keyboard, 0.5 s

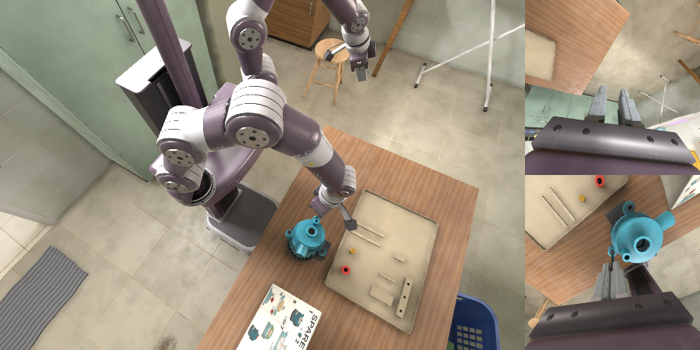R 166 722 232, 0 100 0, -80 0 -59, 5. L 327 583 676, 43 90 9, 14 -16 98, 24. Base. Camera 1004, -3 89 45, 100 3 0

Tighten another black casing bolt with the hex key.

R> d1 f11 e1 x5
